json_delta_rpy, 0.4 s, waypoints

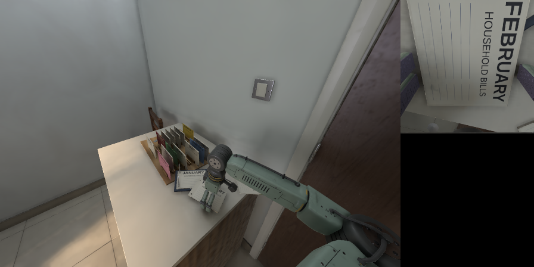R 623 40 11, 9 7 -99, 95 -31 6, 114. Base. Camera 245 18 552, 85 17 -50, 20 -98 0

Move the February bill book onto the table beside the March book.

{"arm": {"position": {"x": 0.1, "y": 0.0, "z": 0.7}, "grip": 0.83}}
